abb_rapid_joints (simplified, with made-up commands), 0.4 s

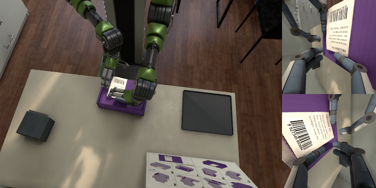R joints -44 -5 98 -8 -87 54, 455 -4 104, 76 -14 -64, 63 -12 77, 18, tips 0 -17 145, 12 18 146, -12 18 147. L joints -5 14 74 14 -90 -98, 516 44 106, -17 -79 -59, 13 57 -81, 27, tips 0 21 145, 12 -23 147, -12 -23 146. Torso joints 757. Base. Camera 879 194 1034, -39 -3 -92, -12 99 2
T_ROB_R: MoveAbsJ [-43.6,-5.3,98.0,-8.3,-86.5,54.3], v10, fine, tool0;
T_ROB_R: g_MoveTo 18.0;
T_ROB_R: Set_thumb [0.0,-17.4,144.9];
T_ROB_R: Set_index [11.5,17.9,146.2];
T_ROB_R: Set_middle [-11.5,17.6,146.7];
T_ROB_L: MoveAbsJ [-5.0,14.0,73.8,13.9,-89.6,-97.6], v10, fine, tool0;
T_ROB_L: g_MoveTo 27.2;
T_ROB_L: Set_thumb [0.0,21.3,145.3];
T_ROB_L: Set_index [11.5,-23.0,146.9];
T_ROB_L: Set_middle [-11.5,-22.9,146.5];
Set_torso [757.1];
Set_base [0.0,0.0,0.0];

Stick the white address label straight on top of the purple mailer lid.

T_ROB_R: MoveAbsJ [-43.5,-5.2,96.7,-8.4,-85.5,54.3], v20, fine, tool0;
T_ROB_R: g_MoveTo 42.4;
T_ROB_R: Set_thumb [0.0,-41.5,149.0];
T_ROB_R: Set_index [11.5,17.5,146.1];
T_ROB_R: Set_middle [-11.5,17.9,146.8];
T_ROB_L: MoveAbsJ [-4.6,14.9,72.2,14.2,-89.2,-98.5], v20, fine, tool0;
T_ROB_L: g_MoveTo 37.9;
T_ROB_L: Set_thumb [0.0,32.5,147.5];
T_ROB_L: Set_index [11.5,-22.5,146.4];
T_ROB_L: Set_middle [-11.5,-22.3,146.0];
Set_torso [756.3];
Set_base [0.3,0.1,0.0];
